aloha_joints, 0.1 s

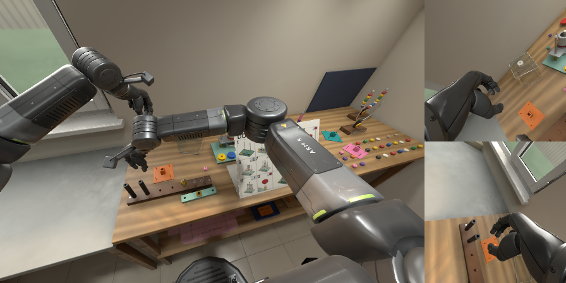R joints 92 5 -95 88 66 -58 47, 459 151 202, -1 -1 -100, 71 71 -1, 22, tips 15 29 123, 24 66 125, 6 66 125, -10 40 65, -21 39 59. L joints 91 28 -70 84 65 -81 37, 589 102 333, 0 0 -100, -97 26 0, 27, tips 15 -26 125, 24 -68 125, 6 -68 125, -10 -40 66, -21 -39 59. Torso joints 352. Base. Head -15 42. Camera 78 -20 630, 71 -19 -68, -26 -97 0
[1.594, 0.496, -1.220, 1.458, 1.136, -1.417, 0.650, 0.28, 0.015, -0.026, 0.125, 0.024, -0.068, 0.125, 0.006, -0.068, 0.125, -0.010, -0.040, 0.066, -0.021, -0.039, 0.059, 1.611, 0.085, -1.651, 1.544, 1.155, -1.016, 0.816, 0.23, 0.015, 0.029, 0.123, 0.024, 0.066, 0.125, 0.006, 0.066, 0.125, -0.010, 0.040, 0.065, -0.021, 0.039, 0.059, 0.352, 0.000, 0.000, 0.000, -0.261, 0.734]

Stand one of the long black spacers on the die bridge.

[1.588, 0.497, -1.222, 1.460, 1.133, -1.411, 0.652, 0.28, 0.015, -0.026, 0.125, 0.024, -0.067, 0.125, 0.006, -0.068, 0.125, -0.010, -0.040, 0.066, -0.022, -0.039, 0.059, 1.535, -0.063, -1.661, 1.383, 1.110, -0.972, 0.772, 0.29, 0.015, 0.026, 0.125, 0.023, 0.069, 0.126, 0.006, 0.069, 0.125, -0.010, 0.040, 0.066, -0.021, 0.039, 0.059, 0.355, 0.000, 0.000, 0.000, -0.261, 0.734]
